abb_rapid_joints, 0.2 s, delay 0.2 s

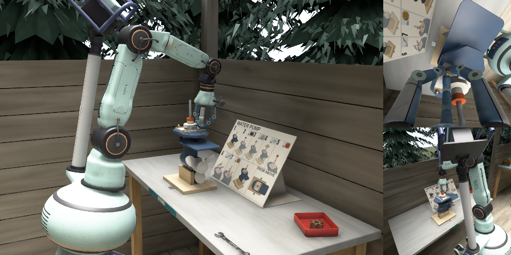R joints -5 -1 103 4 71 -166, 380 53 995, -8 8 -99, -98 19 10, 11, tips 0 -12 147, 12 7 147, -13 7 147. Torso joints 141. Base. Camera -430 -1376 1313, 46 87 -20, 88 -47 0
MoveAbsJ [-4.8,-1.0,102.9,4.4,70.9,-165.7], vmax, fine, tool0;
g_MoveTo 11.2;
Set_thumb [0.0,-12.2,147.3];
Set_index [11.8,6.9,147.0];
Set_middle [-13.5,6.5,146.9];
Set_torso [140.5];
Set_base [0.0,0.0,0.0];

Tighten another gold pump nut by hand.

MoveAbsJ [-5.0,-1.0,102.9,4.2,71.0,-154.3], vmax, fine, tool0;
g_MoveTo 0.0;
Set_thumb [0.0,-4.0,142.5];
Set_index [2.2,1.7,141.1];
Set_middle [-1.4,1.1,140.4];
Set_base [0.1,0.0,0.0];
